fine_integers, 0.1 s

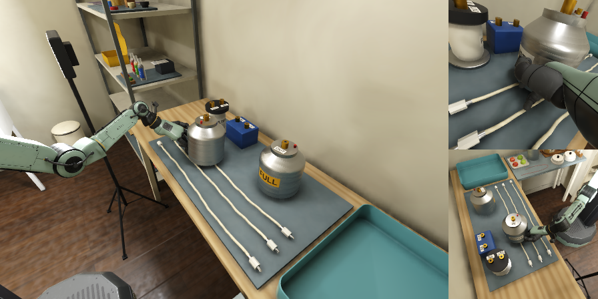R 758 289 59, 25 23 -94, 67 -74 -1, 0, tips 68 108 81, 37 109 148, 6 61 146, -16 100 146. Base. Camera 494 -622 712, 40 69 -61, 86 -51 -2
75845,28898,5930,-27764,-10611,-4818,0,6822,10825,8146,3706,10857,14824,558,6078,14606,-1560,9974,14643,0,0,0

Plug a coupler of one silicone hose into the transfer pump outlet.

77592,26946,5917,-27690,-10598,-4783,0,6832,10819,8140,4106,11057,14724,564,6099,14526,-1660,10274,14443,2,0,-3
